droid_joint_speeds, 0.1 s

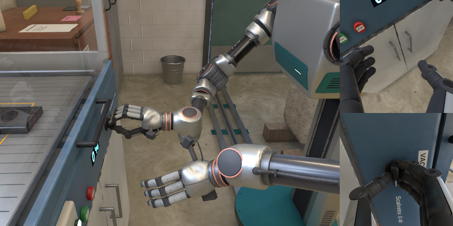R joints 46 -5 -85 65 -47 -72 101, 691 114 801, 100 1 0, 0 0 100, 11, tips 0 -17 144, 23 12 147, 0 12 147, -23 11 146. L joints 57 84 -79 118 -140 19 -69, 543 353 768, 78 -34 -53, -54 -79 -29, 80, tips 0 50 145, 23 -48 147, 0 -48 147, -23 -48 147. Torso joints 552. Base. Camera 534 847 1256, -2 -87 -50, -100 2 0

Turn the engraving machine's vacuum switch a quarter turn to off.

[-0.01, 0.01, 0.00, 0.05, -0.01, -0.03, -0.03, 0.95, 0.000, 0.005, -0.009, 0.000, -0.024, -0.018, 0.000, -0.034, -0.008, 0.000, 0.000, 0.000, 0.00, 0.00, 0.00, 0.01, 0.00, 0.00, 0.00, 0.36, 0.000, 0.000, 0.000, 0.000, 0.000, 0.000, 0.000, 0.000, 0.000, 0.000, 0.000, 0.000, 0.000, 0.000, 0.000, 0.00]
